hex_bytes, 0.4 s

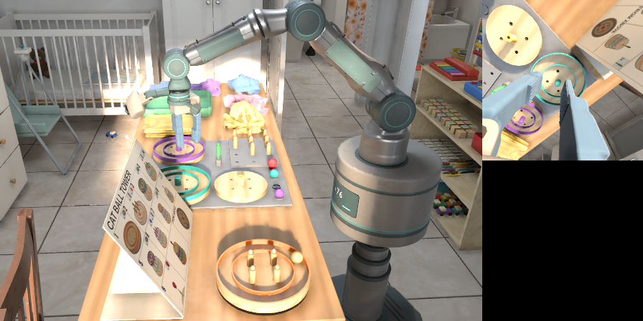R -176 618 1268, 1 100 0, -85 1 -53, 36. Base. Camera 823, 0 47 88, 100 -1 0

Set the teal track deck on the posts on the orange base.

58C870A9E8077FB7DF9A0800800800
